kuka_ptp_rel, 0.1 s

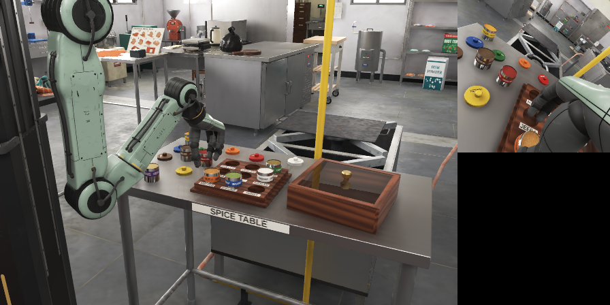R joints -37 -9 143 9 -98 -12, 341 257 99, 1 0 -100, 61 79 0, 55, tips 20 18 148, 31 92 150, 8 93 150, -14 51 69. Torso joints 663. Base. Camera 331 -898 558, 7 93 -36, 100 -7 0

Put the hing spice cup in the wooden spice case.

PTP_REL {A1 -4.15, A2 -0.40, A3 0.37, A4 -3.10, A5 0.18, A6 4.19}
GRIP(68.3)
SET_ring({ring_x 0.0, ring_y -0.5, ring_z 2.0})
